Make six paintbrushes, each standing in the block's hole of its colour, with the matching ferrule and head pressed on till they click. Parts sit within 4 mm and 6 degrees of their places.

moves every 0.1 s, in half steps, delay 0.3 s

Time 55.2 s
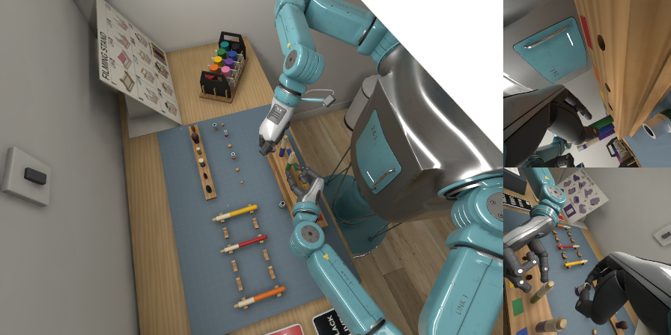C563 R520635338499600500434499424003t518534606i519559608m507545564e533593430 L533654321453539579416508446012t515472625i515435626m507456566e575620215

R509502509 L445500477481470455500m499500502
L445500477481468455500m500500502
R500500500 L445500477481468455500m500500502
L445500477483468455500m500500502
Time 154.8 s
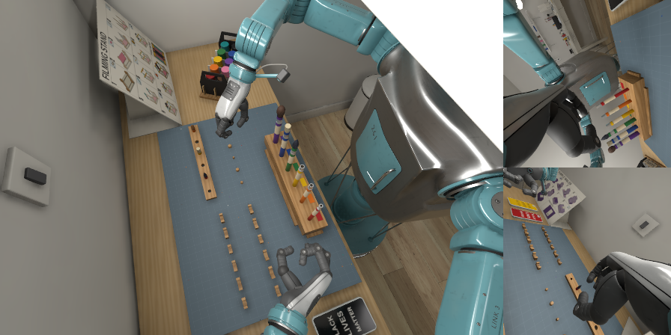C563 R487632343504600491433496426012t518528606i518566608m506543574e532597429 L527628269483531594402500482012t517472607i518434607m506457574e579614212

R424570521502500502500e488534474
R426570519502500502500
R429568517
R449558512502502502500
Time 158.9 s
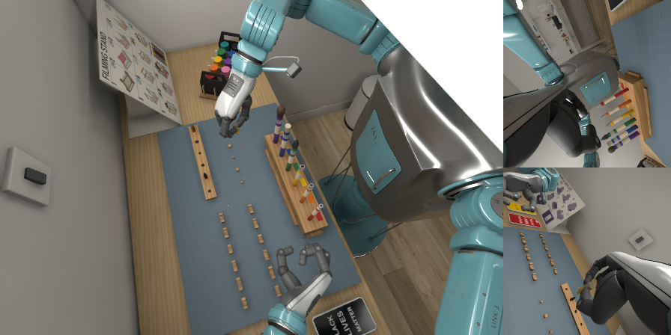C563 R498614331500600496433497426000t517535606i521556608m506544563e532584420 L527628269483531594402500482012t517472607i518434607m506457574e579614212

R601536465
R598542467e497488467
R594544468500500500500
R568544476
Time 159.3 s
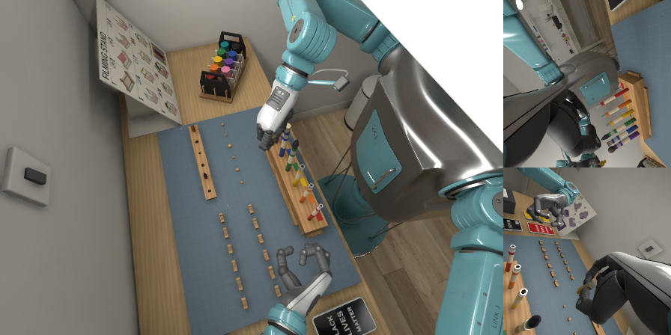C563 R519618323499600496433496426001t518535606i521556608m506545563e532581416 L527628269483531594402500482012t517472607i518434607m506457574e579613212

R541540486
R517524495
R506508499
hold
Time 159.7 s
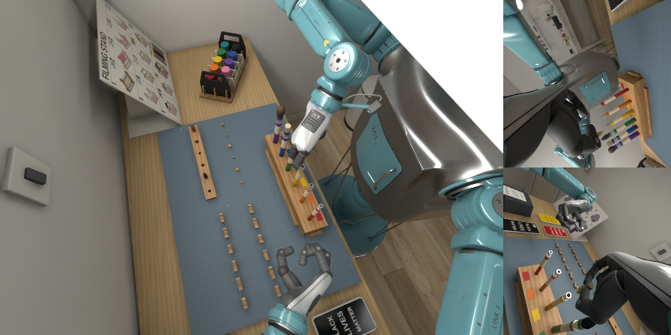C563 R534627318499600496433496426001t518535606i521556608m506545563e531580409 L527628269483531594402500482012t517472607i518434607m506457574e579613212

hold
R498500500i499490493
hold
hold
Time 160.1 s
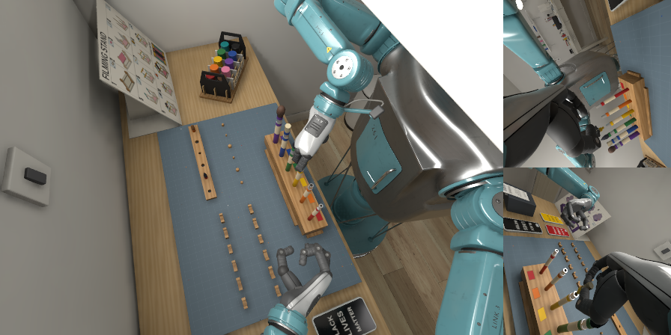C563 R535628318499600496433496426001t518535606i521556608m506545563e530581409 L527628269483531594402500482012t517472607i518434607m506457574e579613212

hold
R498508500501500506500t501505498i501494497m500500499
R498514500502500510500t501503499i501496498
R500514500501500508500
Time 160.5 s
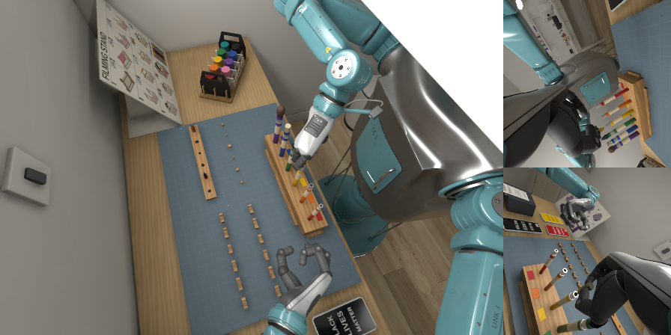C563 R535628318499600496433496426001t519535606i518557608m506545563e530581409 L527628269483531594402500482012t517472607i518434607m506457574e579613212

R500510500t500504498
R500508500i501495497
R500508500
R500510500t500505498
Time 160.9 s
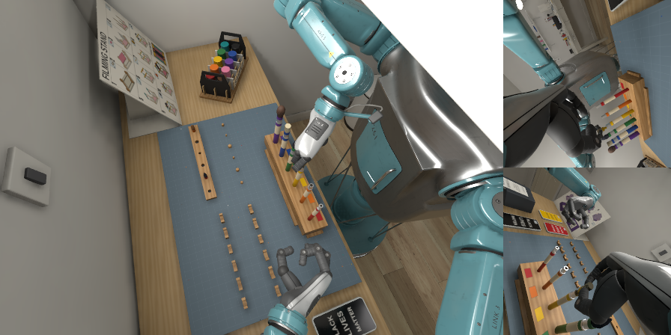C563 R534631318494600497433493426002t520534606i519557608m506545562e530581408 L527628269483531594402500482012t517472607i518434607m506457574e579613212

R500512500t500506498i501494497
Rt500507497i501493496
R502506500502500500500t500508497i501492496
R500506502t500510496i502491495
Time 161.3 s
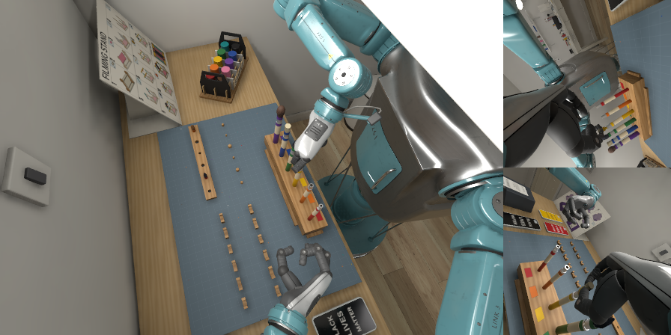C563 R534632318494600496433493426001t520534606i519556607m506545562e530582408 L527628269483531594402500482012t517472607i518434607m506457574e579613212

Ri502490495
hold
hold
hold
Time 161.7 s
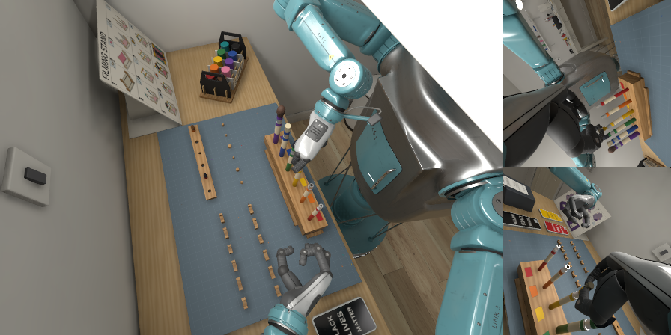C563 R534632318493600497433493426001t519534606i519556607m506545562e530582407 L527628269483531594402500482012t517472607i518434607m506457574e579613212

hold
hold
hold
hold
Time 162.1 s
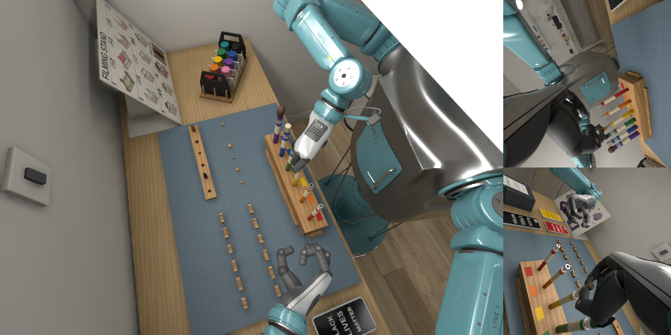C563 R534632318493600497433493426001t519534606i519556607m506545562e530582407 L527628269483531594402500482012t517472607i518434607m506457574e579613212

hold
hold
hold
hold
hold
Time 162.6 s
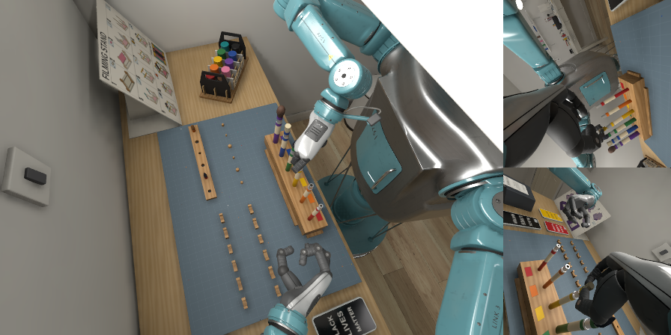C563 R534632318493600497433493426001t519534606i519556607m506545562e530582407 L527628269483531594402500482012t517472607i518434607m506457574e579613212

hold
hold
hold
hold
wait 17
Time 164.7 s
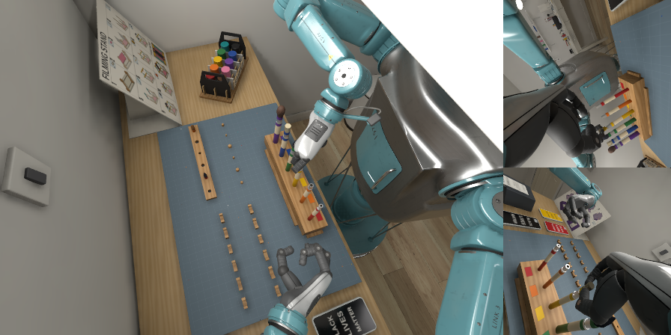C563 R534632318493600497433493426001t518534606i519556607m506545562e530582407 L527628269483531594402500482012t517472607i518434607m506457574e579613212

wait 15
R500508500493500495500
R500512500487500490500
R499516504487498490500
R499520504491498493500
R502526502
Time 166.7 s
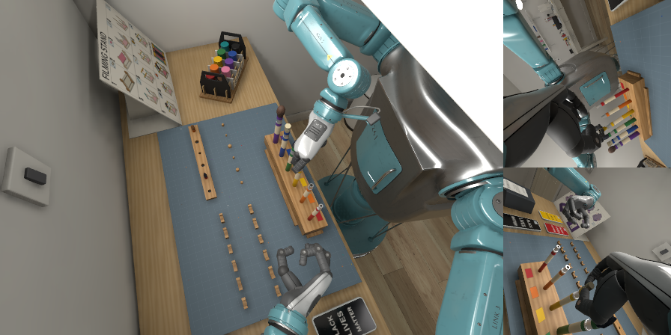C563 R534632318496600492433492426001t518535606i519556607m506545562e529584410 L527628269483531594402500482012t517472607i518434607m506457574e579613212

R502530502499500496500e497512508
R500532502e498512502
R499534504
R501534504
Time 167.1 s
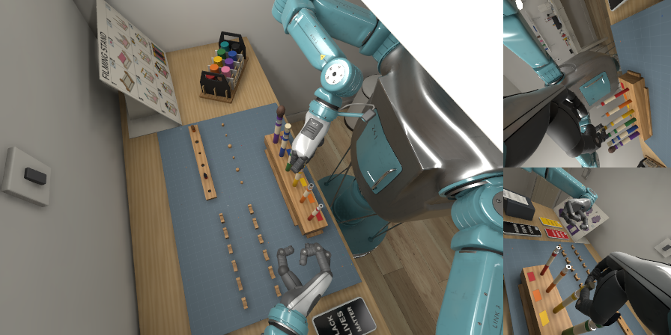C563 R535634318499599487433490426001t518535605i519557607m506545562e529587413 L527628269483531594402500482012t517472607i518434607m506457574e579613212

hold
R499532504
hold
hold
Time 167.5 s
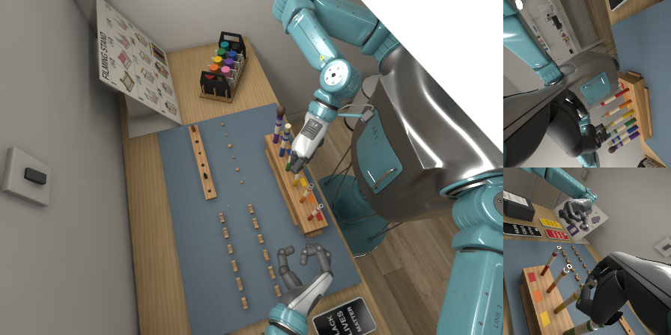C563 R535635318499599486433489426001t518536603i519558606m506545562e529587413 L527628269483531594402500482012t517472607i518434607m506457574e579613212

R502520500
R502510498t500506499i501491497
R501500496t500502499i500497499
R500492498t500500499i500500499
R500490498t500499499i500502499
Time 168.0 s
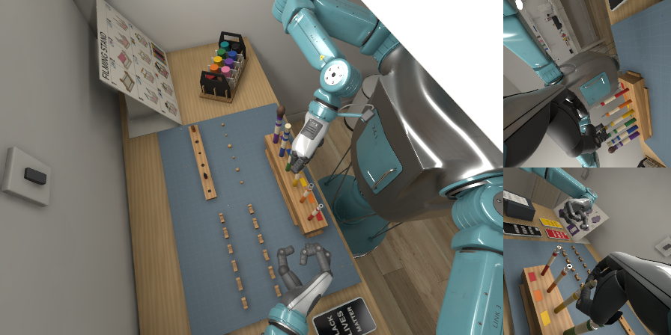C563 R535634318500599487433490426001t518536604i519558607m506545562e529587413 L527628269483531594402500482012t517472607i518434607m506457574e579613212

R500488498t500497500
R500486500t500497500i500502500
R500480500t500495501i500504500
R498470500i499504501m500499503
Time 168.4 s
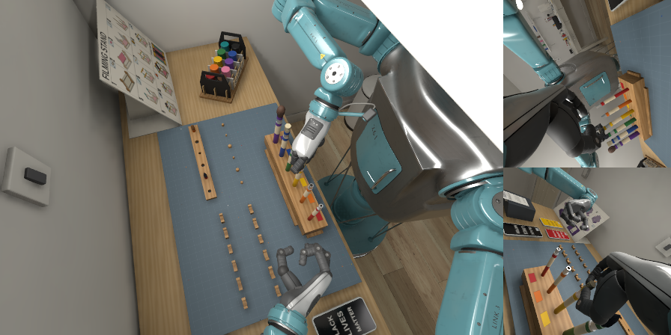C563 R535633317501599488433491426003t518534603i518560606m506545562e529586412 L527628269483531594402500482012t517472607i518434607m506457574e579613212

R496462501t500497502i499504501m500499506
R479460505
R458460512m500500506
R432464524m500500506
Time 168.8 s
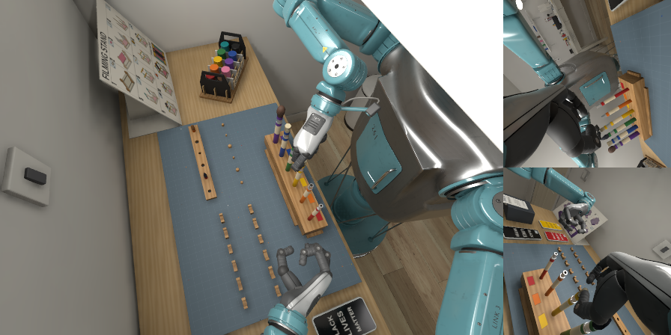C563 R535627317501599488433491426010t518529605i518564607m506544565e530583413 L527628269483531594402500482012t517472607i518434607m506457574e579613212

R414468535502500500500e508506540
R406484546502500498500m500500503e509510544
R405502550
R409520555
